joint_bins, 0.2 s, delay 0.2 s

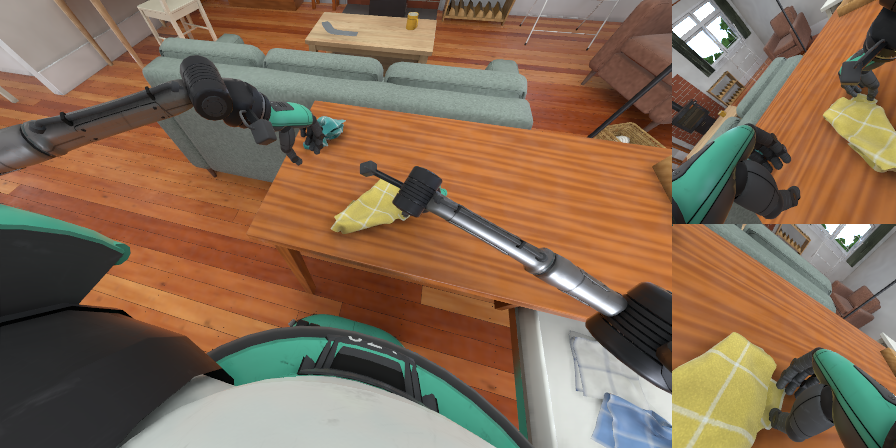R joints 49 30 -70 110 10 -97 88, 468 -67 795, 2 -2 -100, 93 -37 3, 25, tips 15 27 124, 21 67 125, 4 67 125, -12 68 122, -27 69 109. L joints 55 75 -56 126 68 -49 17, 465 190 922, 8 -7 -99, -82 57 -10, 31, tips 15 -24 125, 21 -70 125, 4 -69 125, -12 -70 121, -27 -72 109. Torso joints 243. Base. Head 15 54. Camera 121 19 1277, 46 15 -87, 26 -97 -3

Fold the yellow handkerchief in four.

128 128 128 128 128 128 128 6 129 135 126 128 124 127 128 126 128 128 127 128 128 127 128 128 128 128 128 128 128 128 82 128 128 128 128 128 128 128 128 128 128 128 128 128 128 128 128 128 128 128 128 128
